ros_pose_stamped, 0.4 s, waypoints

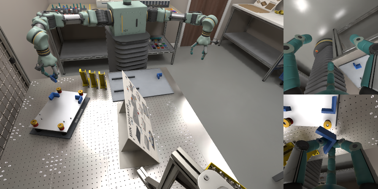R 410 -606 168, 0 1 -100, -84 -54 0, 7, tips 0 -16 146, 6 7 143, -7 7 143. L 487 424 179, 0 1 -100, 97 -23 0, 94, tips 0 55 146, 47 -27 147, -47 -27 147. Base. Camera 1299 -460 767, -65 33 -69, 40 91 6
right_pose: {position: {x: 0.4097, y: -0.6055, z: 0.1683}, orientation: {x: -0.878, y: 0.479, z: 0.002, w: 0.003}}
right_gripper: {position: 0.0071}
right_thumb: {thumb_x: 0.0000, thumb_y: -0.0162, thumb_z: 0.1458}
right_index: {index_x: 0.0059, index_y: 0.0068, index_z: 0.1428}
right_middle: {middle_x: -0.0066, middle_y: 0.0069, middle_z: 0.1427}
left_pose: {position: {x: 0.4866, y: 0.4238, z: 0.1788}, orientation: {x: -0.784, y: -0.621, z: -0.004, w: 0.001}}
left_gripper: {position: 0.0936}
left_thumb: {thumb_x: 0.0000, thumb_y: 0.0553, thumb_z: 0.1465}
left_index: {index_x: 0.0473, index_y: -0.0274, index_z: 0.1465}
left_middle: {middle_x: -0.0471, middle_y: -0.0273, middle_z: 0.1467}
base: {forward: 0.0000, left: 0.0000, turn_left: 0.000}

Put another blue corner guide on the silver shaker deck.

right_pose: {position: {x: 0.3861, y: -0.7079, z: 0.1218}, orientation: {x: -0.903, y: 0.430, z: 0.000, w: 0.002}}
right_gripper: {position: 0.0000}
right_thumb: {thumb_x: 0.0000, thumb_y: -0.0040, thumb_z: 0.1400}
right_index: {index_x: -0.0014, index_y: -0.0013, index_z: 0.1367}
right_middle: {middle_x: 0.0007, middle_y: -0.0001, middle_z: 0.1373}
left_pose: {position: {x: 0.4867, y: 0.4239, z: 0.1787}, orientation: {x: -0.783, y: -0.621, z: -0.003, w: 0.002}}
left_gripper: {position: 0.0933}
left_index: {index_x: 0.0479, index_y: -0.0278, index_z: 0.1465}
left_middle: {middle_x: -0.0468, middle_y: -0.0274, middle_z: 0.1459}
base: {forward: 0.0002, left: 0.0000, turn_left: 0.000}
